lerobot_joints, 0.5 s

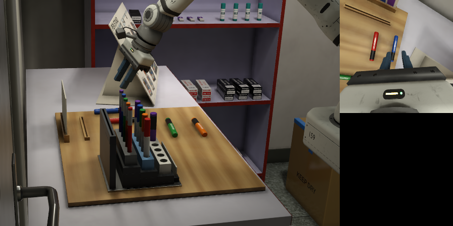R joints 46 46 89 29 22 88, 575 -476 121, 43 -19 -88, 29 -90 33, 29. Torso joints 554. Base. Camera 865 1089 630, -26 -90 -36, -97 26 4
{"j1.pos": 46.0, "j2.pos": 46.3, "j3.pos": 88.7, "j4.pos": 29.0, "j5.pos": 21.6, "j6.pos": 87.9, "grip.pos": 27, "t1.pos": 554.4, "forward.pos": 0.0, "left.pos": 0.0, "turn_left.pos": 0.0}

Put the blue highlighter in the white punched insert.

{"j1.pos": 48.8, "j2.pos": 54.0, "j3.pos": 79.4, "j4.pos": 35.1, "j5.pos": 32.1, "j6.pos": 98.4, "grip.pos": 27, "t1.pos": 554.4, "forward.pos": -0.2, "left.pos": 0.0, "turn_left.pos": 0.0}
